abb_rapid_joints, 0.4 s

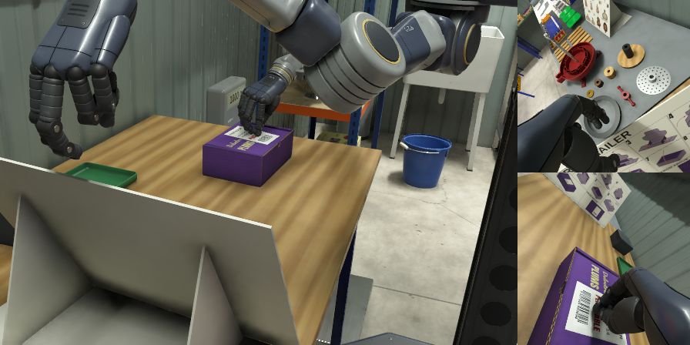R joints 48 67 -94 97 88 -43 -37, 477 -37 867, 16 18 -97, 24 95 22, 0, tips 12 48 121, 22 47 125, 3 52 125, -12 51 122, -27 53 110. L joints 73 93 -45 44 36 -104 42, 381 709 1097, -1 -21 -98, -3 -98 21, 47, tips 15 -16 124, 24 -78 125, 6 -78 125, -10 -40 66, -21 -39 60. Torso joints 539. Base. Camera 34 1143 1280, 32 -87 -38, -93 -36 6
T_ROB_R: MoveAbsJ [47.9,66.6,-93.9,96.7,88.3,-42.9,-37.1], vmax, fine, tool0;
T_ROB_R: g_MoveTo 0.0;
T_ROB_R: Set_thumb [12.4,48.3,121.5];
T_ROB_R: Set_index [22.3,47.5,124.8];
T_ROB_R: Set_middle [3.2,52.0,125.2];
T_ROB_R: Set_ring [-12.4,50.8,122.0];
T_ROB_R: Set_little [-27.2,53.0,109.6];
T_ROB_L: MoveAbsJ [72.7,92.5,-44.8,43.6,36.1,-104.2,42.4], vmax, fine, tool0;
T_ROB_L: g_MoveTo 47.1;
T_ROB_L: Set_thumb [15.2,-16.0,124.1];
T_ROB_L: Set_index [23.6,-78.2,125.5];
T_ROB_L: Set_middle [6.4,-78.0,125.2];
T_ROB_L: Set_ring [-9.8,-40.3,66.0];
T_ROB_L: Set_little [-21.3,-39.1,59.6];
Set_torso [539.5];
Set_base [0.0,0.0,0.0];

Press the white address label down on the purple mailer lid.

T_ROB_R: MoveAbsJ [47.8,66.2,-94.4,96.2,88.0,-43.0,-37.5], vmax, fine, tool0;
T_ROB_R: Set_thumb [19.7,79.5,102.8];
T_ROB_R: Set_index [19.1,29.6,114.3];
T_ROB_R: Set_middle [4.8,41.1,119.2];
T_ROB_R: Set_ring [-12.4,50.7,122.0];
T_ROB_R: Set_little [-27.2,52.9,109.6];
T_ROB_L: MoveAbsJ [72.8,92.5,-44.7,44.2,36.1,-104.6,42.6], vmax, fine, tool0;
T_ROB_L: Set_thumb [15.4,-15.2,124.3];
T_ROB_L: Set_ring [-10.6,-40.4,66.0];
T_ROB_L: Set_little [-20.7,-39.1,59.2];
Set_base [-0.1,0.1,0.0];
